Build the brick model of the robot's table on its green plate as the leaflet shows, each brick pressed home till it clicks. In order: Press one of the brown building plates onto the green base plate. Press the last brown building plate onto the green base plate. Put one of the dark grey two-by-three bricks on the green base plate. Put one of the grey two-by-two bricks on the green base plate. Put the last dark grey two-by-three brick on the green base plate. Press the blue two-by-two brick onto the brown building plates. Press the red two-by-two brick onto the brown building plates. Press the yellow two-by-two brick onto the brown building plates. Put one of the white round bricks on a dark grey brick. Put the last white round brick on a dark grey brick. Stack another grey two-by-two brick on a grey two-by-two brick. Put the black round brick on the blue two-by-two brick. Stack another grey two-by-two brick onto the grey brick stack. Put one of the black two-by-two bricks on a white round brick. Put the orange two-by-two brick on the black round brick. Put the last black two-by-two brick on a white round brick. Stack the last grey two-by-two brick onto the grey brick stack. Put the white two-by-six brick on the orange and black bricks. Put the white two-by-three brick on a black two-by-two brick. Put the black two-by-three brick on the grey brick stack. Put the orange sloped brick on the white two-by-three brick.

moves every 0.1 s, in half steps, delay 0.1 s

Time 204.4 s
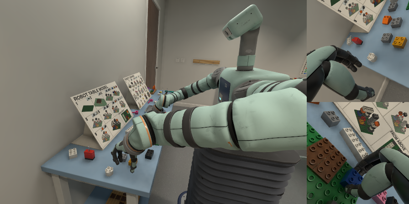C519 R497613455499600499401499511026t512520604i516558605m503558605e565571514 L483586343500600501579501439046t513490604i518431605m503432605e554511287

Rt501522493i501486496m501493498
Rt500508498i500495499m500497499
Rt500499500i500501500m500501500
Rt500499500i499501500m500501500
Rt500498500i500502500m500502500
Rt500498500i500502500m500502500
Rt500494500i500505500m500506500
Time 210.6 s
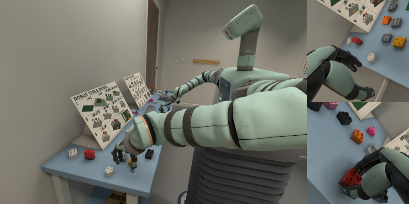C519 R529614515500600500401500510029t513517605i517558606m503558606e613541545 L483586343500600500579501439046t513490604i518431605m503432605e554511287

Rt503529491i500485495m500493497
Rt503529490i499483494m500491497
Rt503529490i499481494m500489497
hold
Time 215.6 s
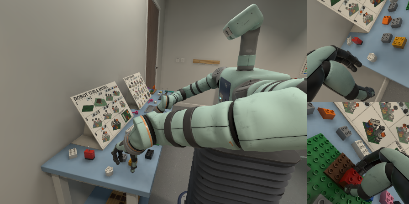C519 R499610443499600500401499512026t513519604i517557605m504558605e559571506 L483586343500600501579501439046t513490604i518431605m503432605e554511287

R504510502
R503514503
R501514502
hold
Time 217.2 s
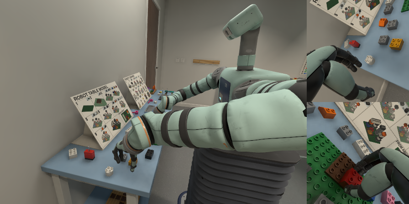C519 R499611443499600500401499512028t512518604i517559605m504559605e559572506 L483587345500600501574500433046t513490604i518431605m503432605e552512288

R504468505t500498500i500502500m500502500 L503512537500532500500
R511460525t500495500i500505500m500505500 L504514539500532500500e466516516
R517458548t500492500i500508500m500509500 L504512539500532500500
R525464573t500494500m500507500e530470564 L502510540498534501500
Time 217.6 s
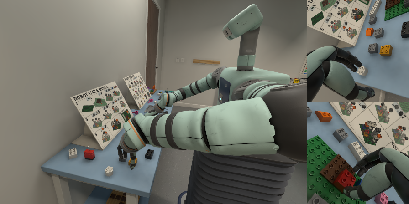C519 R500605445499600500401499512034t512515604i517562606m504562605e559570509 L484591353500600501557500418046t513490604i518431605m503432605e546516290

R531470589 L504512539498534501500
R533474595 L504514539500532500500
R532478596 L504514539500532500500
R532478596 L504512539500532500500
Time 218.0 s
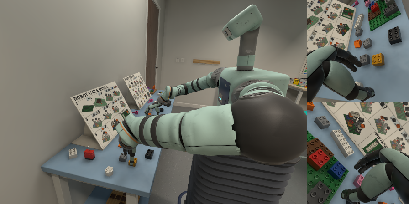C519 R505599463498600500401498512046t512510604i517568605m503569605e569563524 L484594361500600500534500406046t513490604i518431605m503432605e539521294

R532476596 L504512536500532500500
R532478596 L503514537501534502500
R530478595 L503514537500532500500
R532476594 L503514537500532500500
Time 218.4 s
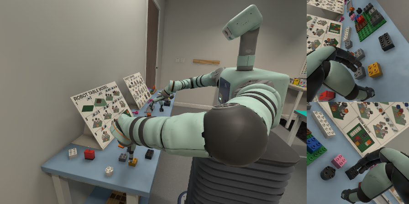C519 R512594485499600500401499512047t512510604i517568605m503569605e586553538 L484598369500600500508500400046t513490604i518431605m503432605e532527299

R532476596 L504514536498532501500
R532478596500500497500 L503512531498528501500e470518536
R531478592 L502510524500524500500e476514531
R527480579 L502514514501516502500
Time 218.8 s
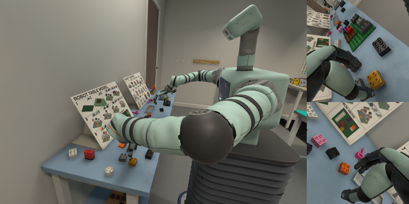C519 R519590506499600500401499512047t512510604i517568605m503569605e604537545 L484601377500600500485500401046t513490604i518431605m503432605e526532306

R523484567 L502516506500508500500
R517486551 L501508502
R513490534
R507492518
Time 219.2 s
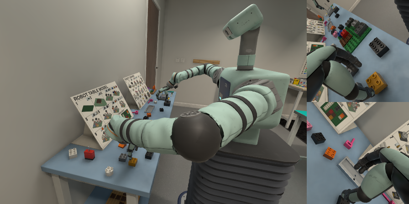C519 R524587521500600500401500512047t512510604i517568605m503569605e614524545 L484605379501600500477500403046t513490604i518431605m503432605e523535309

hold
hold
hold
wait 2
R503498497 L500498497
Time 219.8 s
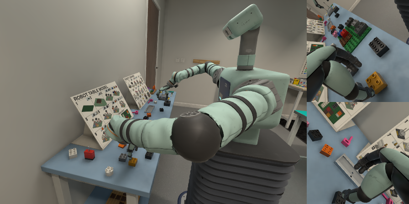C519 R524586523500600500401500512047t512510604i517568605m503569605e615522545 L484605379501600500477500403046t513490604i518431605m503432605e523535309

R503498495
hold
R502496499
hold
L503498497
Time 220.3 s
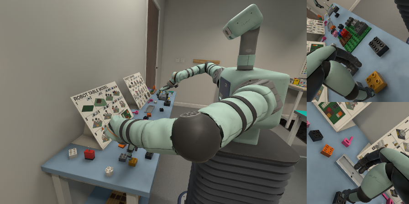C519 R524586523500600500401500512047t512510604i517568605m503569605e615522545 L484605379501600500477500403046t513490604i518431605m503432605e523535309

L506506498501502502500
L507516496
L505528496500502503500
L503536497
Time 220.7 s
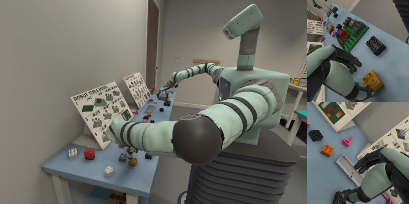C519 R524586523500600500401500512047t512510604i517568605m503569605e615522545 L485608379500600500476500403046t513490604i518431605m503432605e524536308

L502530499500500500500
L502520499
hold
L503500500
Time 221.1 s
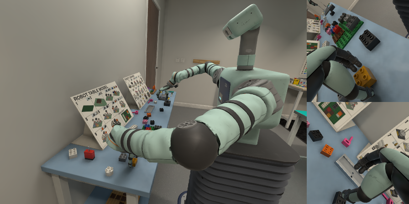C519 R524586523500600500401500512047t512510604i517568605m503569605e615522545 L485614379500600500475500403046t513490604i518431605m503432605e524540310

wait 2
Lt500496500i500503500m501502500
Lt500494500i500505500m501505500
Li500505500
Lt500495500i500505500m500504500
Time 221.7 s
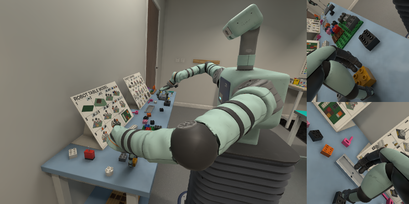C519 R524586523500600500401500512047t512510604i517568605m503569605e615522545 L485614379499600500475500403041t513488605i518434606m504434605e524541310

Lt500496500i500506500m500504500
Lt500496500i500506500m500504500
Lt500496500i500506500m500504500
Lt500501500i500501500m500504501
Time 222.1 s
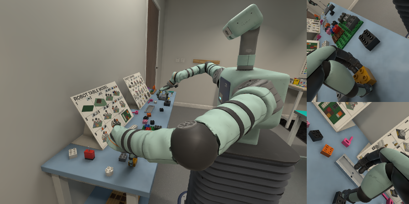C519 R524586523500600500401500512047t512510604i517568605m503569605e615522545 L485614379499600500475500403031t513483605i518440606m504439605e524541310

Lt500501500m500504501
Lt501489498i499508498m500502499
Lt502476493i499516495m500505497
Lt503468489i499520493m500508496
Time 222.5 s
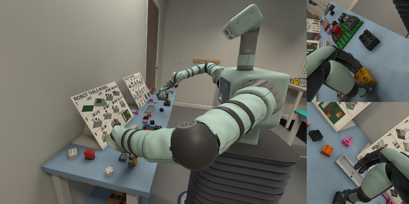C519 R524586523500600500401500512047t512510604i517568605m503569605e615522545 L485614379499600500475500403028t513482605i518442605m504442605e524541310

L502494499t503470489
L502480499i500521493m500509497
L503466503
L503450516500498500500
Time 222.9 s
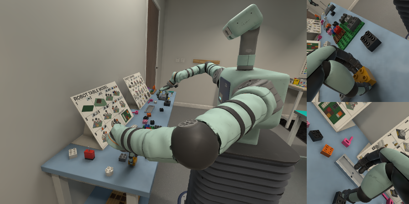C519 R524586523500600500401500512047t512510604i517568605m503569605e615522545 L485612379499600500476500403026t513480604i519443605m504442605e524540309

L504442533e488466510
L509450560500496500500
L510464586500494500500
L510480599
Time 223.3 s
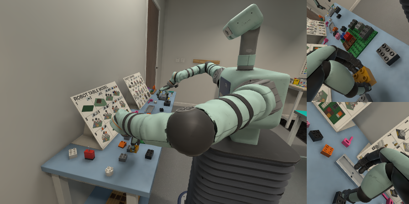C519 R524586523500600500401500512047t512510604i517568605m503569605e615522545 L486601389499600500478500402026t512481604i520443606m504441605e521533311

L511492603502496499500
L511496600502494499500e464502572
L511496600501494502500e468498577
L513496602501496502500e472502581
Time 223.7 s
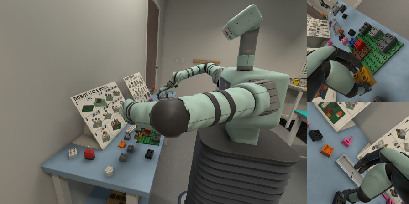C519 R524586523500600500401500512047t512510604i517568605m503569605e615522545 L488600412500600499482499402026t512481604i520443606m504441605e514533326

L511498600501496502500e477504585
L510502586501496502500e484506577
L508504569501496502500t505471489
L505514543
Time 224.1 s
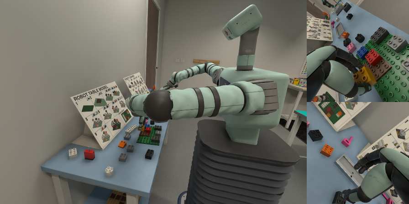C519 R524586523500600500401500512047t512510604i517568605m503569605e615522545 L490601433500600499485499401026t512481604i520443606m504441605e508534343

L504518520
L504512505
L500502497501498502500
hold
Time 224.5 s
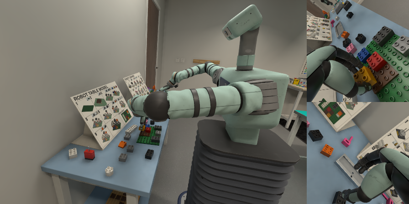C519 R524586523500600500401500512047t512510604i517568605m503569605e615522545 L490604437500600500485500401026t513481604i520443606m504441605e508536349

L502496499
L502498499
L503510495502494499500
L504522492502490496500
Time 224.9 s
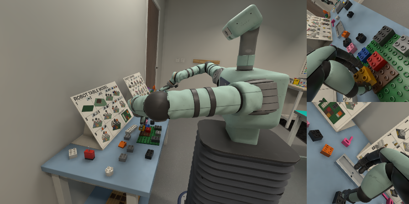C519 R524586523500600500401500512047t512510604i517568605m503569605e615522545 L490604437499600500487500401026t513481604i520443606m504441605e508536349

L502522493
L502516496502498499500
L502508499
L504504499
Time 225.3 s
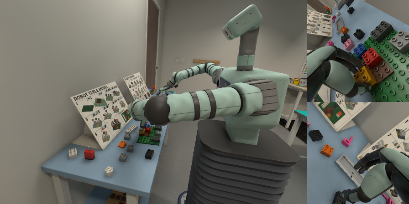C519 R524586523500600500401500512047t512510604i517568605m503569605e615522545 L490609437502600501491501400026t513481604i520443606m504441605e508539349

L506502498
L506500498
L504500499t505471489i497521492
L504498502
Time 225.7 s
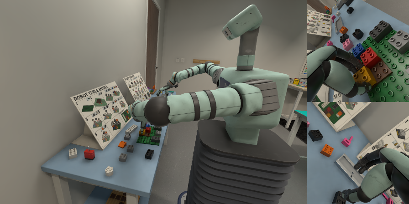C519 R524586523500600500401500512047t512510604i517568605m503569605e615522545 L491610437501600501491501400026t513481604i520443606m504441605e509540349

L501498502
L497498500
L497498497
L499498493
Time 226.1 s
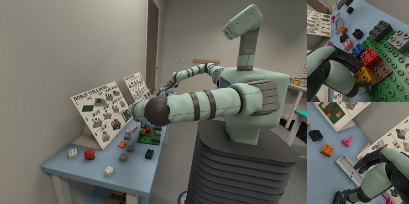C519 R524586523500600500401500512047t512510604i517568605m503569605e615522545 L491610437502600501491501400026t513481604i519443606m504442605e509540349

L500504494
L503510497
L503512497
L502514499
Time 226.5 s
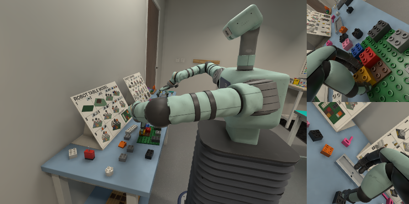C519 R524586523500600500401500512047t512510604i517568605m503569605e615522545 L491611437501600501491501400026t513481604i518443606m503442605e509541349

L502512499
hold
L502504499
L502496499
L503496497
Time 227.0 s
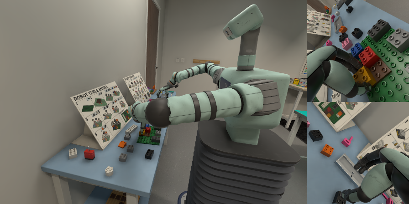C519 R524586523500600500401500512047t512510604i517568605m503569605e615522545 L491611437501600501491501400026t513481604i518443605m503442604e509541350

hold
hold
Lt503477493i499516495m501507498
Lt501492499i499505499m500502500
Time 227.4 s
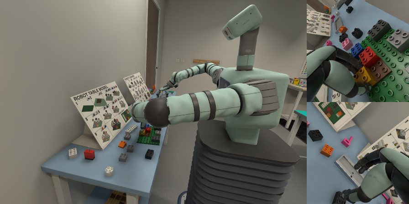C519 R524586523500600500401500512047t512510604i517568605m503569605e615522545 L491611437501600501491501400026t513481604i518443605m503442605e509541349

Lt500501500i500499500m500499500
Lt500501500i500499500
L500498497t500501500i500498500m500498500
Lt501502500i500498500m500498500
Lt501505500i500494500m500494500
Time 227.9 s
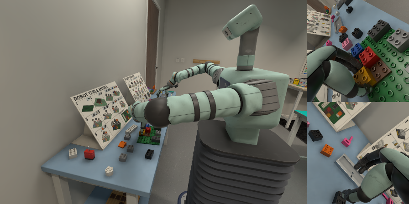C519 R524586523500600500401500512047t512510604i517568605m503569605e615522545 L491611437501600501491501400030t513483605i518441606m504440605e509541349

Lt500508500i500491500m500491500
Lt500506500m500493500
Lt499503500
hold
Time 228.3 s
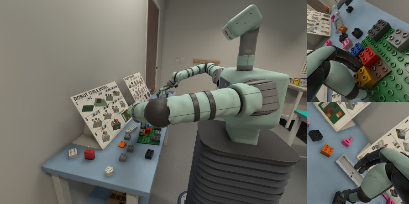C519 R524586523500600500401500512047t512510604i517568605m503569605e615522545 L491611437501600501491501400045t513490605i518433606m504432605e509541349

hold
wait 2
L502494499t500499500
L503482497
L500468494
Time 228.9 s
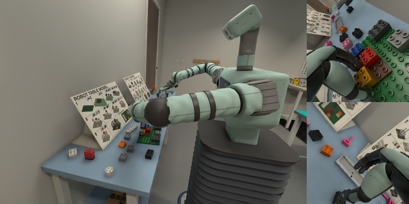C519 R524586523500600500401500512047t512510604i517568605m503569605e615522545 L491610437501600501491501400046t513490605i518431606m504431605e509541349

L496460480500496500500e497468484
L488458461500494500500
L478468437500492500500
L472482417500488500500
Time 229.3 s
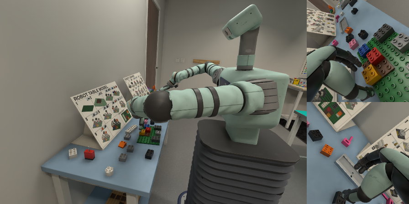C519 R524586523500600500401500512047t512510604i517568605m503569605e615522545 L489602431501600501494501400046t513490605i518431606m504431605e508535344

L468492409500486500500
L465496409500488500500
L465498409500488500500e520494444
L468498409498488501500
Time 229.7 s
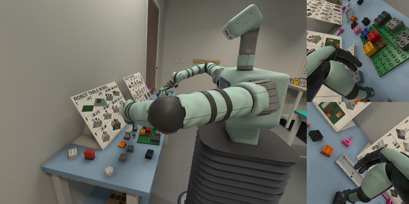C519 R524586523500600500401500512047t512510604i517568605m503569605e615522545 L481601412501600501504501400046t513490605i518431606m504431605e512533329

L468498409497488500500
L466498411499486498500
L466498411500486500500
L468498409498488501500
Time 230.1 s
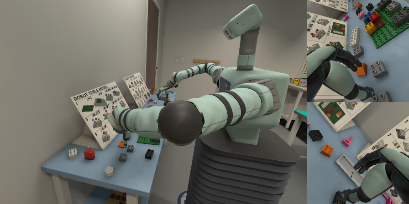C519 R524586523500600500401500512047t512510604i517568605m503569605e615522545 L473601392501600501514501401046t513490605i518431606m504431605e518532317

L467498408498488501500
L468500412500488500500e519500473
L472502424500488500500
L477504438498490501500
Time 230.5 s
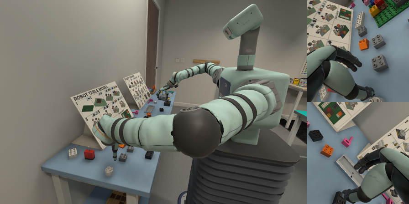C519 R524586523500600500401500512047t512510604i517568605m503569605e615522545 L465602372500600501523501403046t513490605i518431606m504431605e523532309

L486510459498494501500
L495516478
L498510491
L500502497
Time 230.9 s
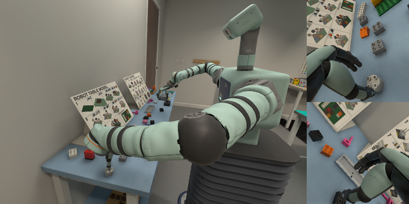C519 R524586523500600500401500512047t512510604i517568605m503569605e615522545 L462605364500600500527500404046t513490605i518431606m504431605e525534307

hold
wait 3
L503506500
L503518500500498500500
L503528500
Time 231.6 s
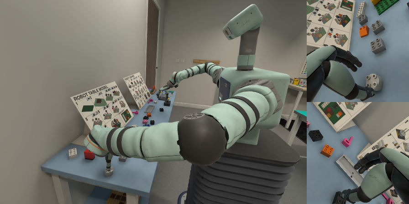C519 R524586523500600500401500512047t512510604i517568605m503569605e615522545 L462606364500600500527500404046t513490605i518431606m504431605e525535307

L503534500
L502530499
L502520499
hold
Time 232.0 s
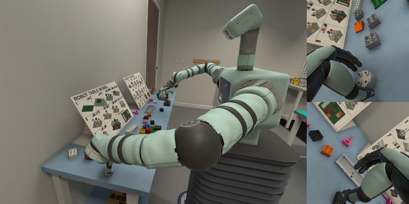C519 R524586523500600500401500512047t512510604i517568605m503569605e615522545 L462613365500600500528500404046t513490605i518431606m504431605e524540308

L503500500
hold
hold
Lt500497500i499503500m500503500
Lt500495500i499508500m500508500
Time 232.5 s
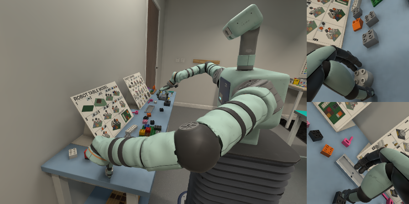C519 R524586523500600500401500512047t512510604i517568605m503569605e615522545 L462614365500600500528500404046t513490605i518431606m504431605e524541309

Li500505500m500507500
Lt500495500i500506500
Lt500496500i500505500m500504500
Lt500496500
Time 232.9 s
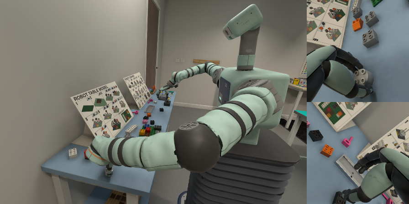C519 R524586523500600500401500512047t512510604i517568605m503569605e615522545 L462614365500600500528500404033t513484605i518439606m504439605e524541309

Lt500499499m499500500
Lt500493499i500506499m500502500
Lt501489498i500508498m500503499
Lt500494499i500505498m500502499
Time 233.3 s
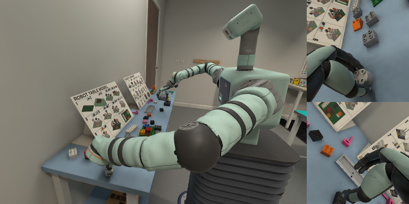C519 R524586523500600500401500512047t512510604i517568605m503569605e615522545 L462614365500600500528500404027t513482604i518442606m503441605e524541309

Lt501494499i500505499m500502500
hold
L502496499
hold
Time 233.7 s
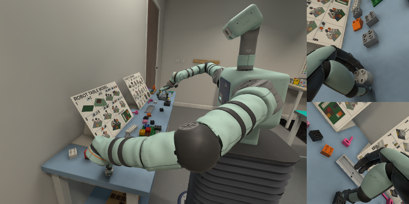C519 R524586523500600500401500512047t512510604i517568605m503569605e615522545 L462614365500600500528500404027t513481604i518442606m503442605e524541309

L503494500t500495499m500501499
L503482500t500496499i499504499
L504466502
L510450512t501497500i500503499e496464495
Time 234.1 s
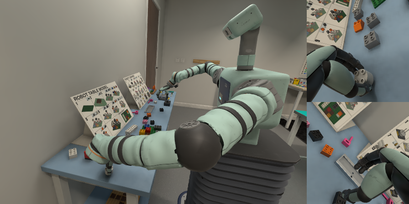C519 R524586523500600500401500512047t512510604i517568605m503569605e615522545 L463612365500600500528500404027t513482604i518443606m503442605e525540308

L519442529500498500500t501496499
L531450552t501494499i500504499
L543462573500498500500t501492499i500505499
L551480585500496500500t501491499i499506499m500501500
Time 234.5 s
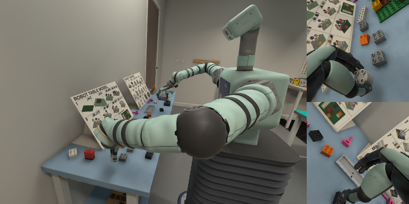C519 R524586523500600500401500512047t512510604i517568605m503569605e615522545 L468602373500600500529500404027t513482604i518443605m503442605e524531307

L552492590m500502500
L552496590502498499500t500493499
L551496588502496499500t500495499i500505499e471480546
L551496588t500496499i500504499m501501500e470480551
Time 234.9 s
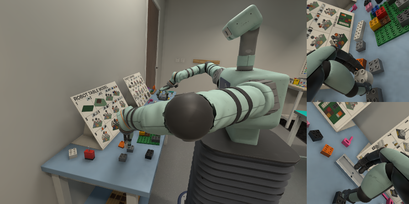C519 R524586523500600500401500512047t512510604i517568605m503569605e615522545 L478600393500600500532500405026t513481604i517443606m503442605e520526313

L554496588502498499500t500497499i500503499
L554498588500496500500t500498500m501500500
L552498587500496500500i500502500
L552496587502496499500t500496500i500503500
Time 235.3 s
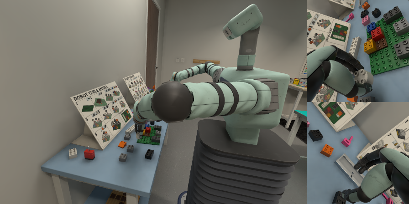C519 R524586523500600500401500512047t512510604i517568605m503569605e615522545 L490600413500600499534500406028t513482605i518443605m504442605e514524325

L552496587t500495499
L552498587501496502500t500496499
L552498587t501497499i500502499
L551498588500496500500t501498500m499501500
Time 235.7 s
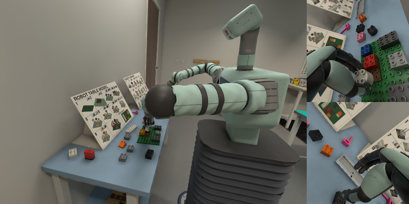C519 R524586523500600500401500512047t512510604i517568605m503569605e615522545 L501600433500600500536500407027t513482604i518443606m504441605e509529339

L550500584
L543500573503498500500t501496500i500503500
L536504558503498500500t500495499
L524514535i500504499m500501499
